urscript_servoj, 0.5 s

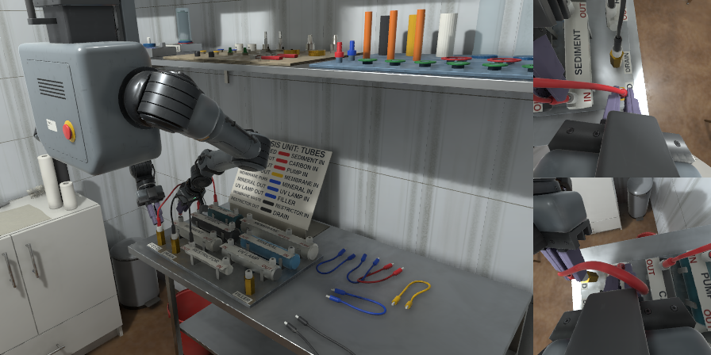R joints 58 -4 -100 68 -33 -9 58, 383 252 963, -1 63 -77, 100 1 0, 12. L joints 6 61 -37 100 -66 3 -1, 287 272 944, -15 -58 -80, -97 25 -1, 12. Torso joints 623. Base. Camera -451 -962 1615, 69 64 -35, 67 -74 -3
servoj([1.0051, -0.0730, -1.7536, 1.1872, -0.5763, -0.1550, 1.0121]) # right
rq_move(222) # right
servoj([0.1114, 1.0616, -0.6402, 1.7465, -1.1547, 0.0599, -0.0104]) # left
rq_move(221) # left
set_torso([0.623])
set_base([0.000, 0.000, 0.0000])

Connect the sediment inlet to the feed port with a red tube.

servoj([1.0166, -0.0692, -1.7444, 1.2059, -0.5997, -0.1746, 1.0278]) # right
rq_move(254) # right
servoj([0.1145, 1.0621, -0.6431, 1.7594, -1.1559, 0.0335, 0.0075]) # left
rq_move(254) # left
set_torso([0.621])
